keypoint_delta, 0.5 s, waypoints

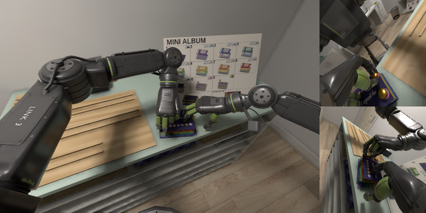R 138 421 327, -25 96 9, -92 -27 27, 67, tips 15 6 124, 23 88 125, 6 88 125, -10 40 66, -21 39 59. L 11 405 308, 1 100 -7, 9 7 99, 14, tips 14 -32 124, 24 -61 125, 6 -61 125, -10 -43 56, -22 -42 51. Base. Head 6 46. Camera 1270, 0 72 70, 100 0 0

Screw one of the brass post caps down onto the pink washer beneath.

R496517501509498493515509492t500500500i500500500m500494503r500500500l500500500 L498498500495500511511499491t500505500i500495500m500495500r500500500l500500500 B500500500
